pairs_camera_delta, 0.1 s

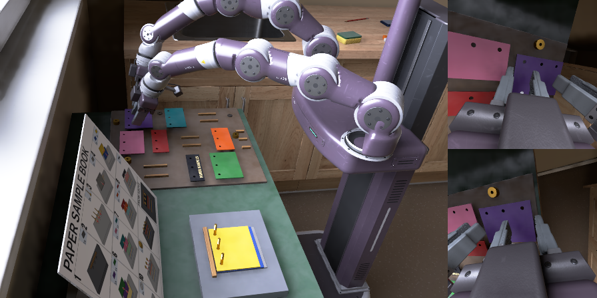R -290 -162 1374, -30 90 32, -20 -39 90, 44. L -272 -101 1289, -46 58 67, -15 -80 58, 31. Base. Camera 1555, 8 -81 -59

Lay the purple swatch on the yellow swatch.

R: position x=-1 y=+11 z=+4 rotation rx=+0.1 ry=+0.1 rz=+0.8 | L: position x=-3 y=+9 z=+10 | base forward=+0 left=+0 turn_left=+0.0
